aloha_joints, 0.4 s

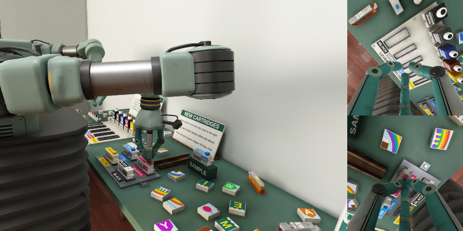R joints 98 35 -101 124 -117 96 59, 395 -125 70, 0 0 -100, -100 -1 0, 0, tips 0 -8 147, 7 4 148, -7 4 148. L joints 101 73 -93 118 -123 117 5, 396 383 129, 0 0 -100, 100 -2 0, 17, tips 0 16 147, 14 -8 147, -14 -9 146. Torso joints 267. Base. Camera 42 -746 390, 56 79 -26, 82 -56 5
[1.765, 1.270, -1.615, 2.052, -2.146, 2.048, 0.083, 0.12, 0.000, 0.016, 0.147, 0.014, -0.008, 0.147, -0.014, -0.009, 0.146, 1.716, 0.605, -1.770, 2.169, -2.051, 1.684, 1.026, 0.00, 0.000, -0.008, 0.147, 0.007, 0.004, 0.148, -0.007, 0.004, 0.148, 0.267, 0.000, 0.000, 0.000]

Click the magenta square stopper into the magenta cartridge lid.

[1.764, 1.267, -1.616, 2.049, -2.146, 2.048, 0.082, 0.12, 0.000, 0.016, 0.147, 0.014, -0.009, 0.146, -0.014, -0.009, 0.146, 1.682, 0.603, -1.788, 2.161, -2.084, 1.662, 1.035, 0.00, 0.000, -0.003, 0.145, -0.001, -0.001, 0.144, 0.001, 0.000, 0.144, 0.267, 0.000, 0.000, 0.000]
